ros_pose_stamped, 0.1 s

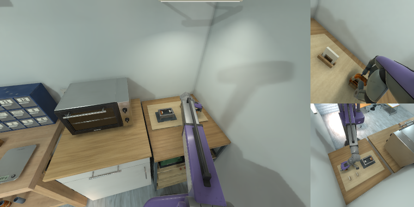R 740 -262 49, -7 -14 -99, 12 -98 13, 7, tips 18 30 104, 18 66 105, 6 36 87, -9 32 78, -18 33 70. Base. Camera 41 163 787, 75 -6 -66, -8 -100 0
pose: {position: {x: 0.7400, y: -0.2624, z: 0.0492}, orientation: {x: 0.995, y: 0.057, z: -0.039, w: 0.066}}
gripper: {position: 0.0066}
thumb: {thumb_x: 0.0177, thumb_y: 0.0295, thumb_z: 0.1039}
index: {index_x: 0.0177, index_y: 0.0659, index_z: 0.1053}
middle: {middle_x: 0.0063, middle_y: 0.0364, middle_z: 0.0868}
ring: {ring_x: -0.0087, ring_y: 0.0317, ring_z: 0.0781}
little: {little_x: -0.0182, little_y: 0.0326, little_z: 0.0700}
base: {forward: 0.0000, left: 0.0000, turn_left: 0.000}

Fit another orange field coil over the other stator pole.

gripper: {position: 0.0000}
thumb: {thumb_x: 0.0177, thumb_y: 0.0343, thumb_z: 0.1039}
index: {index_x: 0.0187, index_y: 0.0612, index_z: 0.1045}
middle: {middle_x: 0.0063, middle_y: 0.0358, middle_z: 0.0866}
ring: {ring_x: -0.0087, ring_y: 0.0315, ring_z: 0.0777}
little: {little_x: -0.0180, little_y: 0.0328, little_z: 0.0706}
base: {forward: 0.0003, left: 0.0000, turn_left: 0.000}
